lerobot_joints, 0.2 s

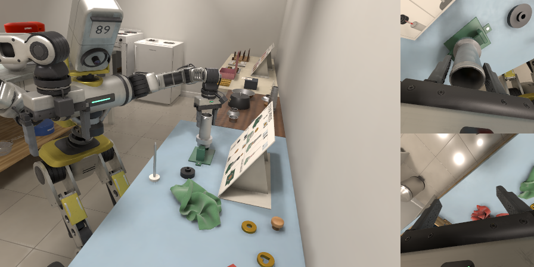R joints -18 134 41 100 -47 95 -145, 375 -277 315, 0 0 -100, 0 100 0, 110. L joints 118 85 -101 121 101 -103 -166, 329 363 164, 0 0 -100, -39 -92 0, 62. Torso joints 310. Base. Camera 955 -539 633, -53 73 -43, 78 62 9
{"right_j1.pos": -18.2, "right_j2.pos": 133.8, "right_j3.pos": 40.6, "right_j4.pos": 100.0, "right_j5.pos": -46.7, "right_j6.pos": 95.2, "right_j7.pos": -145.0, "right_grip.pos": 100, "left_j1.pos": 117.9, "left_j2.pos": 84.6, "left_j3.pos": -100.7, "left_j4.pos": 120.7, "left_j5.pos": 101.1, "left_j6.pos": -103.1, "left_j7.pos": -165.9, "left_grip.pos": 56, "t1.pos": 310.0, "forward.pos": 0.0, "left.pos": 0.0, "turn_left.pos": 0.0}

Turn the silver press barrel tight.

{"right_j1.pos": -18.2, "right_j2.pos": 133.8, "right_j3.pos": 40.6, "right_j4.pos": 100.0, "right_j5.pos": -46.7, "right_j6.pos": 95.2, "right_j7.pos": -145.0, "right_grip.pos": 100, "left_j1.pos": 117.4, "left_j2.pos": 84.6, "left_j3.pos": -100.2, "left_j4.pos": 120.8, "left_j5.pos": 101.1, "left_j6.pos": -103.2, "left_j7.pos": -157.4, "left_grip.pos": 56, "t1.pos": 310.0, "forward.pos": -0.2, "left.pos": 0.0, "turn_left.pos": 0.0}
